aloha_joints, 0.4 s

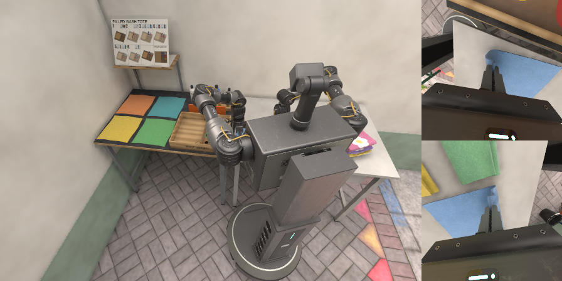R joints 91 25 -114 119 -59 -3 109, 394 -131 854, -13 17 -98, -94 30 17, 3. L joints 92 9 -115 96 -63 12 68, 452 69 854, -21 -6 -98, 93 -31 -18, 3. Torso joints 744. Base. Camera -416 405 1855, 66 -10 -74, -22 -97 -6
[1.610, 0.164, -2.004, 1.668, -1.094, 0.213, 1.194, 0.02, 1.589, 0.435, -1.995, 2.070, -1.023, -0.055, 1.894, 0.02, 0.744, 0.000, 0.000, 0.000]

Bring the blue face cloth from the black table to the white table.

[1.582, 0.067, -2.055, 1.422, -1.131, 0.385, 1.053, 0.00, 1.554, 0.461, -2.000, 1.892, -0.994, 0.113, 1.714, 0.01, 0.744, 0.000, 0.000, 0.000]
